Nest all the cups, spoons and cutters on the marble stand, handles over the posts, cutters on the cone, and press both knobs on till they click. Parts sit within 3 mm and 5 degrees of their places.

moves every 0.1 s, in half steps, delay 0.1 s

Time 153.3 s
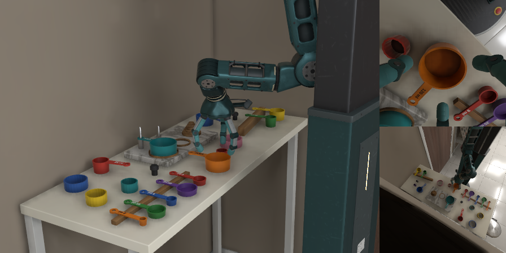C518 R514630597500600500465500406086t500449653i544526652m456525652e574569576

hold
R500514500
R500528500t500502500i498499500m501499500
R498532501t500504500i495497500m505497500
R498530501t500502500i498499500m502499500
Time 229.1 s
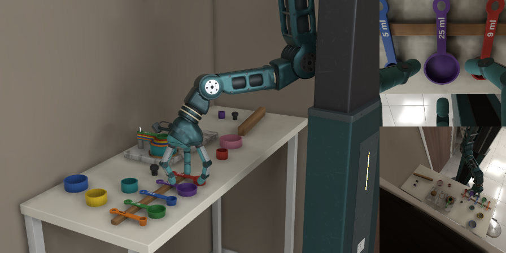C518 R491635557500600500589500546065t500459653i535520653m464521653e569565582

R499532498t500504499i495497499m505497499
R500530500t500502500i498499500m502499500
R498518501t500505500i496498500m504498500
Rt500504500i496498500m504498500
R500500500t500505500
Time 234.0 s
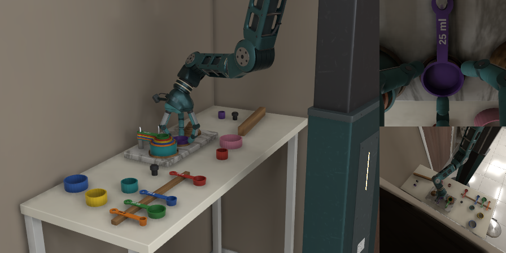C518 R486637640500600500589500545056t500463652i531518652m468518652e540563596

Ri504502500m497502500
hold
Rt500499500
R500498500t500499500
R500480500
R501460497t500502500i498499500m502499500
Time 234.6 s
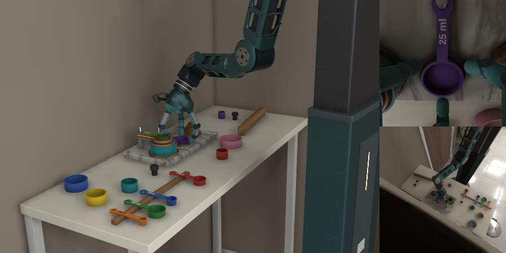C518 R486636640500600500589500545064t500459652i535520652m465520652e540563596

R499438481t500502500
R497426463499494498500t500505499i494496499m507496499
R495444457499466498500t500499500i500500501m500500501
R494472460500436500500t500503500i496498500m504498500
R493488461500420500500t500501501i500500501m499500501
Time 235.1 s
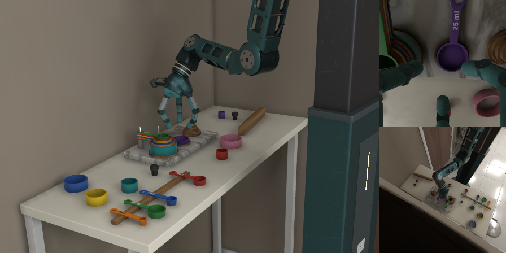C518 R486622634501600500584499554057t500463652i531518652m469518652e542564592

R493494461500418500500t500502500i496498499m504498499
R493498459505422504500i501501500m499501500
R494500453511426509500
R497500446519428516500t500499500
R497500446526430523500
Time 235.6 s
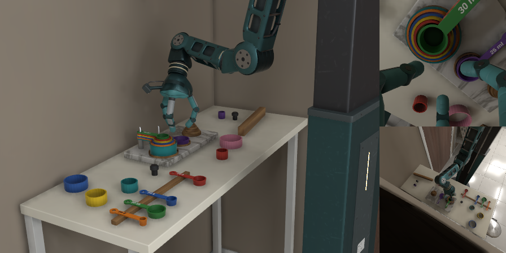C518 R484620623496600505527496596055t500464652i531518652m469518652e539564591

R497500446530430523500
R496500449530430518500
R495502447528428512500
R495502447527426511500
R494500446526424509500
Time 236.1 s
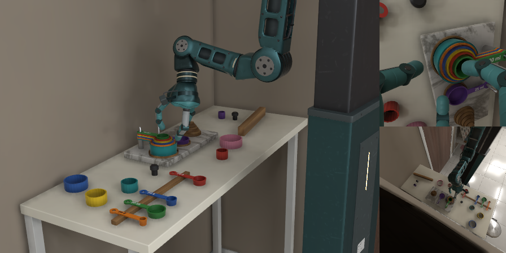C518 R482620609470593519465471589057t500463652i532518652m468518652e550566580

R494500446526424506500
R494502443524422503500
R493500441523422501500
R492500440523424498500
R491500438522424497500
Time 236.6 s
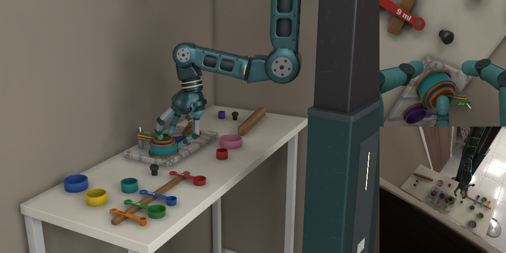C518 R480620593453588512420452535057t500463652i532518652m468518652e557566577

R490500434521424495500
R491500431519424496500
R489500425520422494500
R490500422520422494500
R488500416520422491500
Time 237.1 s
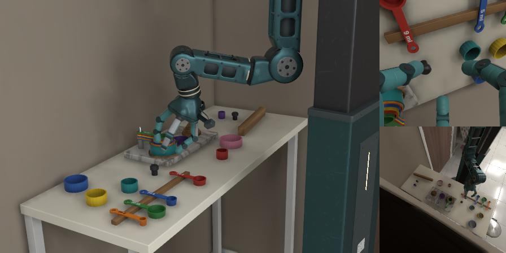C518 R478620575454589495418455464057t500463652i532518652m468518652e555566578

R486498413519424489500
R484498404519424489500
R484500397520426486500
R484506387521430481500
R483514385522438475500
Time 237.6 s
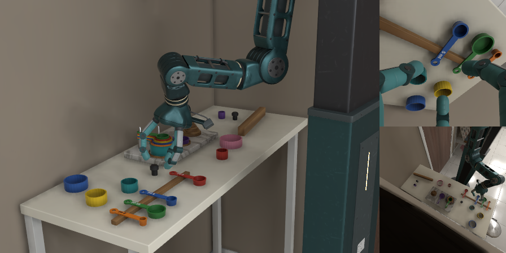C518 R475620549471595485461475411057t500463652i532518652m468518652e543565572

R487526414519466475500
R491536448517496476500
R494540467516512477500
R497540478510510483500
R499542488504506492500
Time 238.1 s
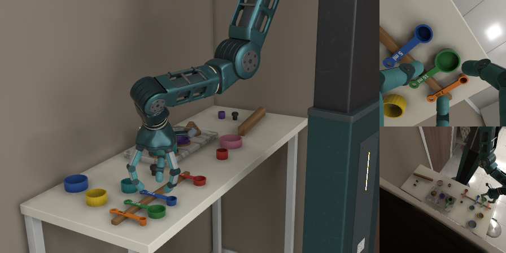C518 R472628529496600498481497402057t500463652i532518652m468518652e522556553

R502536496
R502516499500500500500
R500504500
hold
hold
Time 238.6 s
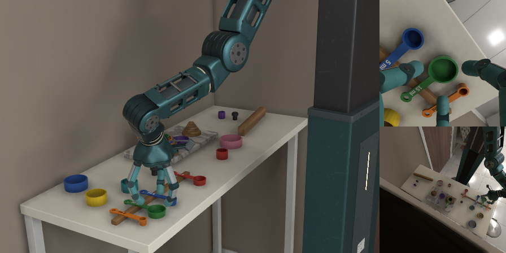C518 R472635528500600500479500402057t500463652i532518652m468518652e516551548

R500514500
R500528500t500502500i498499500m501499500
R499532498i497498499m504498499
R497530499t500505499i492496498m508495498
R500518500t500503500i497498500m503498500
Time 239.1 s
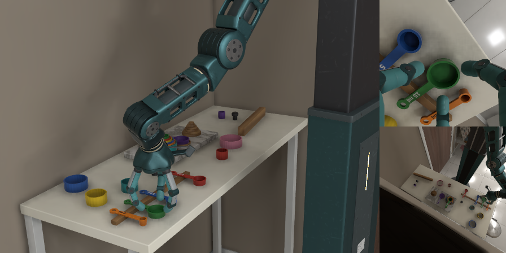C518 R472639528500600500479500402054t500464652i530518652m469518652e513549546

Rt500503501i498499501m503498501
R500500500t500498501i502501501m500500501
Rt500502499i497498499m503498499
Rt500505498i493496497m507496497
R500498500t500510497i488493496m511493496
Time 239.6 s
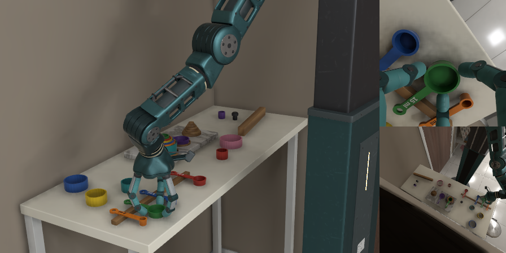C518 R472642528500600500479500402047t500467652i527516652m474515652e511546544

R500482500i490494497
R501464502
R502448506497498502500
R502438513496496505500
R505436521494494509500
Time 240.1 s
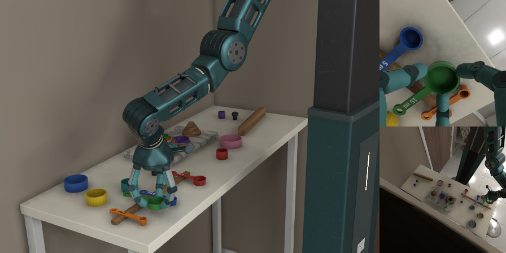C518 R472635528499600499479499402043t500469652i525515651m475514652e517552549

R507442534491490516500
R509448545488484521500
R511454561490484521500
R513464586497490514500
R515476609505498504500
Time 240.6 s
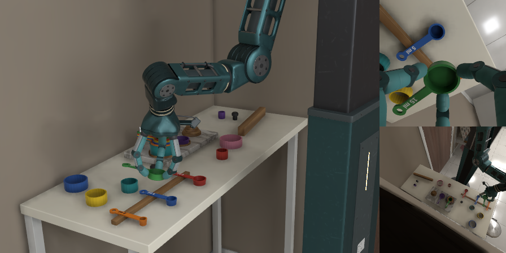C518 R473620538485598490490489401043t500469652i525515651m475514652e534563564

R514488622511504495500
R512496623512508486500
R512500623510512483500
R512502623509516482500
R514500625506514484500
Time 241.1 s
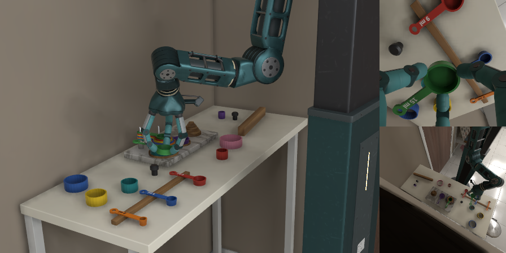C518 R477616569491600497486496401043t500469652i525515651m475514652e542565574

R515500623504510488500
R516500625
R516500625
R516500625
R516500625
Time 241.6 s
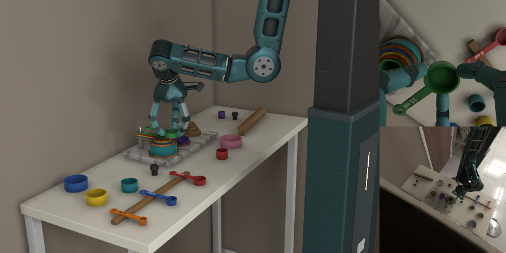C518 R481616602500600499478499402043t500469652i525515651m475514652e543565579

R516500625502502499500
R516506621
R513524606503500501500
R510538581
R505542545
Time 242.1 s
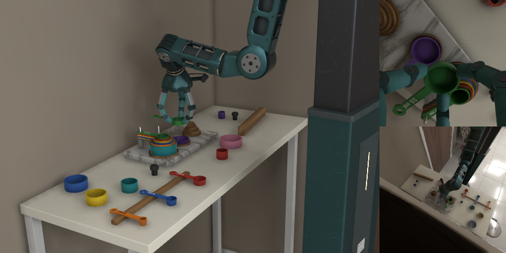C518 R486619634500600499478499403043t500469652i525515651m475514652e540565585

R501538519
R499522506
hold
hold
R501510497
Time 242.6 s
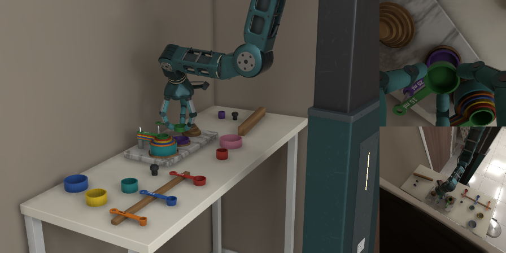C518 R486626640500600500478500402043t500469652i525515651m475514652e538564588

R501520497500502500500
R501526497
R498528501
R500528500
R500522500
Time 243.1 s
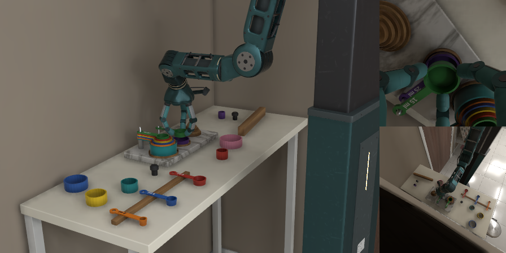C518 R486631640500600500477500403043t500469652i525515651m475514652e538564588

R500512500
R500504500
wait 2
Rt500504499i495497498m505497498
Rt500499500i499500500m501500500
Ri501500500m499500500
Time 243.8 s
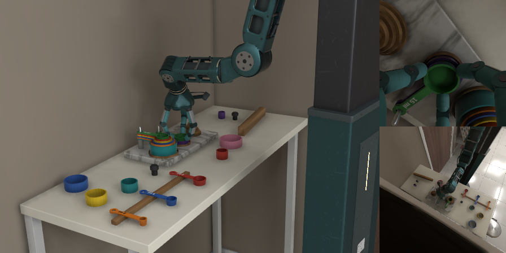C518 R486634640500600500477500403043t500468652i525515652m475514652e537564588

Rt500499500i501501500m499501500
Rt500498500i502501500m498501500
Rt500497500i502501500m498501500
Ri503502500m497502500
Ri503502500m496502500
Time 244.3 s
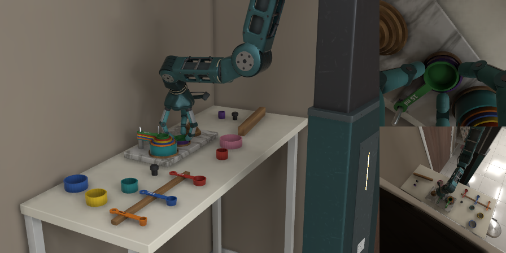C518 R487634640500600500477500403050t500465652i528516652m473516652e537564588

Ri503502500m496502500
hold
R500490500
R500472500
R503450486t500499500
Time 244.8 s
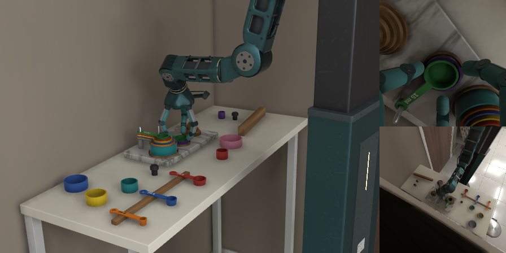C518 R486633640500600500477500403056t500464652i531518652m468518652e537564588

R507432461500498500500
R514438429500496500500t500504500i497498500m504498500
R521466398500492500500t500503500
R525490378499490498500t500500501i499500501m501500501
R523500372499488498500t500500501i500500501m501500500
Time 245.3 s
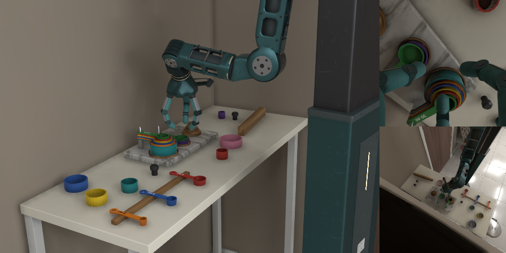C518 R490620622500600501481501402051t500466652i529517652m471517652e546566581

R523502372497486499500t500504499i495497499m505497499
R524502374497486499500t500503500i498499500m501499500
R526504372497488499500t500503499i496498499m503498499
R525508371497490499500t500499500i501501500m498501500
R522526385497492499500t500499500
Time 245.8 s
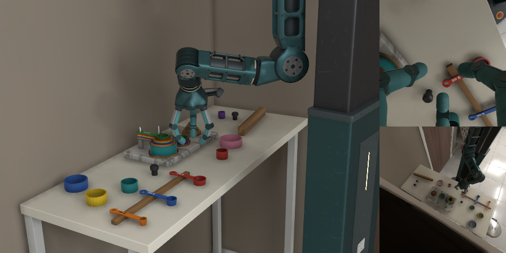C518 R496620588500600501493501400045t500469652i526515652m474515652e560566578

R516554411m498501501
R511566442497498499500
R504560471
R502540492
R502518499
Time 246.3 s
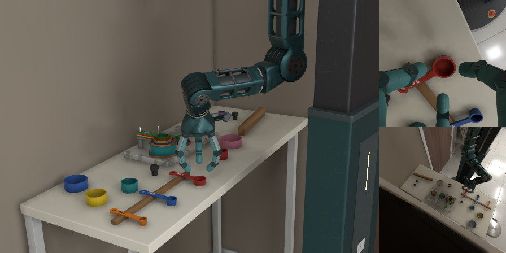C518 R500634571500600501496501400048t500468652i528516652m472516653e558566580

hold
hold
R499514498
R499528498t500502500i498499500m502499500
R499532498i497498500m504498499
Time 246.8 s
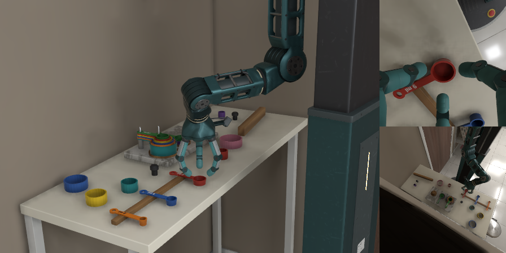C518 R500637571500600500496500400048t500468652i528516652m472516653e558566579

R500530500i499499500m502499500
R500518500t500504500i497498500m504498500
Ri497498500m504498500
Rt500504500m504498500
Rt500504500i497498500m503498500
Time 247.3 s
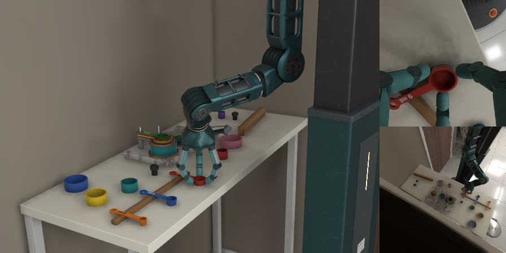C518 R500642571500600500496500400038t500473652i524514652m477513652e557566579

Rt500501499m502499499
Rt500504498i494496497m507496497
Rt500507497i490494495m511494495
R500498500
R500482500
R499458503i491495497
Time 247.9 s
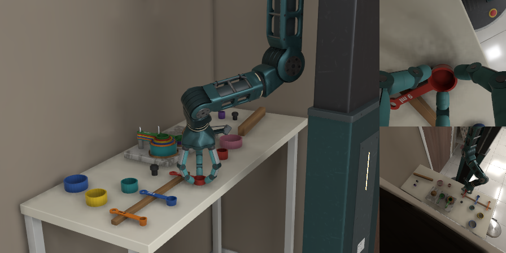C518 R500641571500600500496500400034t500474652i522513651m479512652e557566579

R497430514
R494414531
R490422566
R482440597
R477466618500502500500
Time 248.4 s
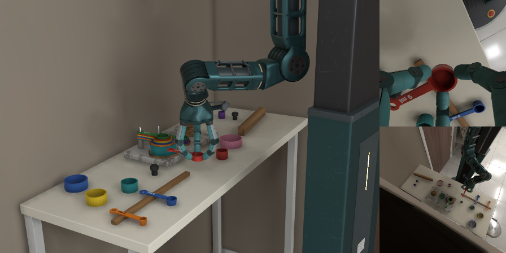C518 R498624578500600500496500400034t500474652i522513652m479512652e561566580

R476488626
R475498629
R474500628
R475502629
R477502628
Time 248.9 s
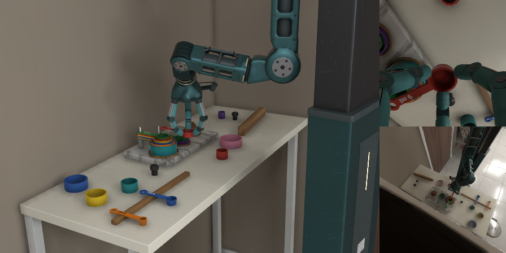C518 R492620611500600499495499400034t500474652i522513652m479512652e555566577

R477506621
R480514604
R486528568
R493534532
R498524508
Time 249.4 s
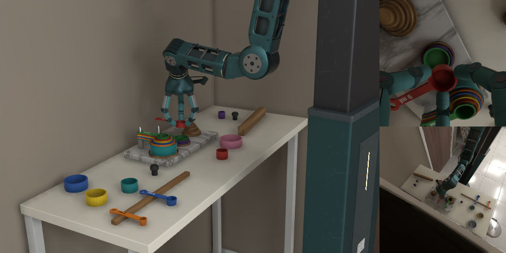C518 R487623639500600499495499400034t500474652i522513652m479512652e541565586

hold
R500502500
hold
Ri491494496m508494497
R501506502504502499500
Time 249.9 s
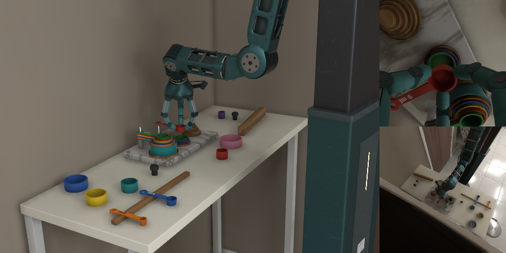C518 R487626640500600500495500400034t500474652i522513652m479512652e541565586

R501514502506502498500
R500522500
R498526501
R500526500
R499522498i492494496m508494496
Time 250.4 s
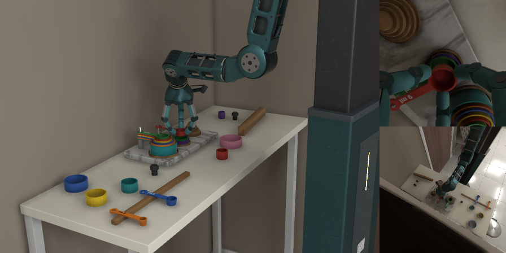C518 R487630640501600502494503400034t500474652i522513652m479512652e540565586

R498512497501504502500i492494496m508494496
R497504495501508502500i492494496m508494496
Ri492494496m508494496
Ri492494497m508494497
Ri492493497m508494497
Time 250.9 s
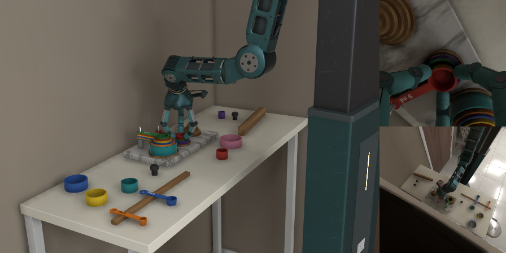C518 R486633639500600503491503400034t500474652i522513651m479512652e540564586

Ri492493497m508494497
Ri492493496m508494496
Ri492493496m508494496
Rt500505498i494495497m506495497
Rt500502499i498498499m502498499
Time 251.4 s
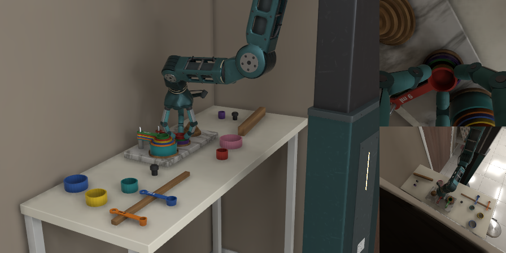C518 R486633639500600503491503400034t500474652i522513651m479512652e540564586

Rt500499500i501500500m499500500
Rt500499500i501501500m499501500
Rt500498500i502501500m498501500
Rt500497500i502501500m498501500
Rt500497500i502501500m498501500
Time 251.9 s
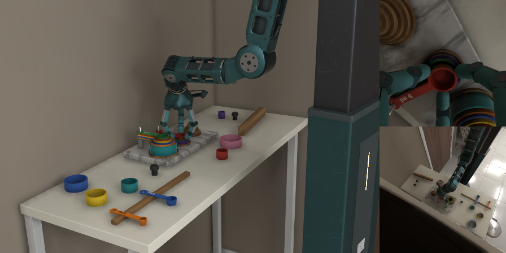C518 R486633639500600503491503400038t500472652i524514652m477513652e540564586

Ri503501500m496502500
R500496500t500498500
R500480500t500498501i502501501
R501462494
R498444472
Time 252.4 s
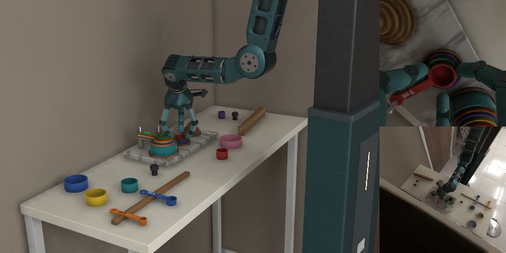C518 R486632639500600503490503400046t500469652i527516652m473516652e540565586

R497436443499498498500t500503500i498499500m502499500
R495456409499496498500t500503499i497498499
R494484383499494498500t500506498i493496497m506496498
R493498371497490499500t500502500i498499500m502499500
R492502369497490499500t500502500i498499500m502499500
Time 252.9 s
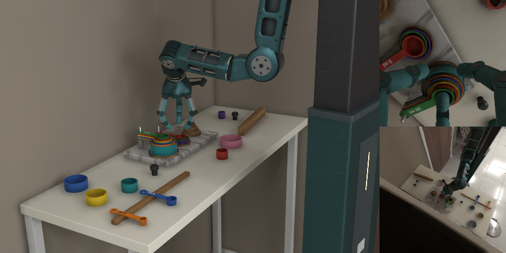C518 R485620621500600503493503400041t500471652i524514651m475514652e546566580

R493502371497490499500t500499501i501501501m499500501
R493502371496488501500t500502500i498499500m502499500
R493500371496488501500t500500501i501500501m499500501
R493500371497488499500
R492502369497490499500t500499500
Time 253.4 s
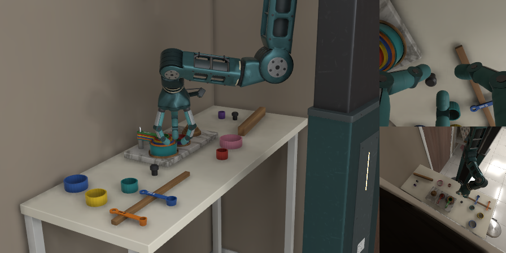C518 R483620587500600502503502400037t500473652i523513652m477513652e549566577

R492502369494490499500
R492506369494490499500
R493514374497492499500
R493540395
R495562423497498499500
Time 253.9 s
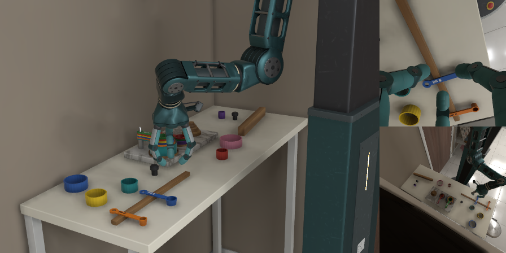C518 R482621552500600501512501401039t500472652i524514653m476514653e540565569

R498564458
R499550484
R499528496
hold
hold
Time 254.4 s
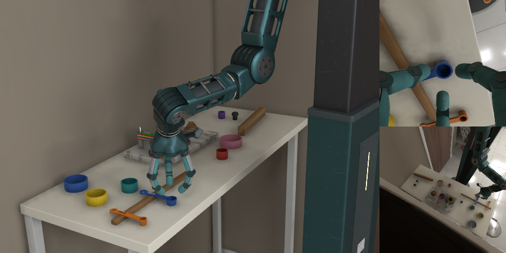C518 R481635542500600500513500401039t500472652i524514653m476514653e534563563

hold
R500514500
R499528498t500502500i499499500m502499500
R497532499t500503499i495497498m505497498
R498528501t500501500i498499500m502499500
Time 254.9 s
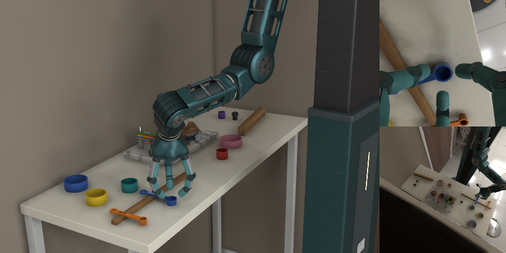C518 R481638541500600500513500401038t500473652i524514653m476514653e534562562

R500518500t500504500i496498500m504498500
hold
Rt500504500i496498500m504498500
Rt500499500i499500500m501500500
Rt500502499i496498498m505497498
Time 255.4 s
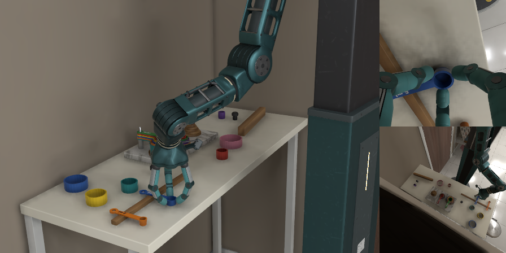C518 R481642541500600500513500401028t500478652i519511653m481511653e532562561

Rt500506498i492495496m509495496
Rt500508497i490494495m511494495
R500496500
R500482500
R499460503
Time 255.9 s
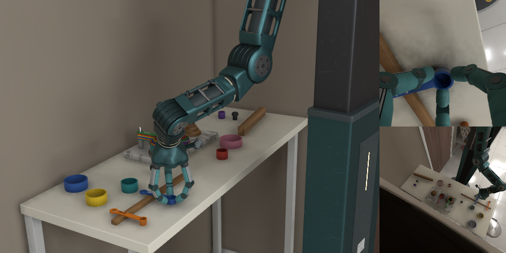C518 R481641541500600500513500401025t500478652i518510651m482510652e533562561

R501432512
R502412528
R505416560
R505428591
R507454612
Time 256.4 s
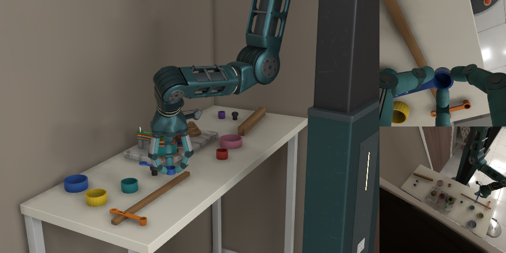C518 R481622550500600500513500401025t500478652i518510651m482510652e538564567

R508478624
R507490629
R507492629
R509494628
R509496628503502501500
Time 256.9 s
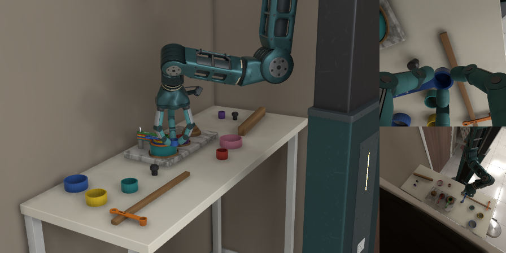C518 R483616583500600499513499401025t500478652i518510651m482510652e549566577

R507494629
R507494629
R507494629
R507494629
R507494622
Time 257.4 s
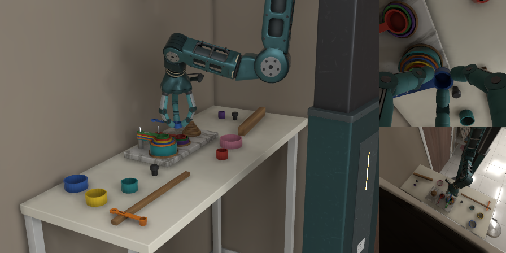C518 R485615617500600499512499401025t500478652i518510651m482510652e550566579

R505496609
R504496583
R503496557
R502498528
R501500509
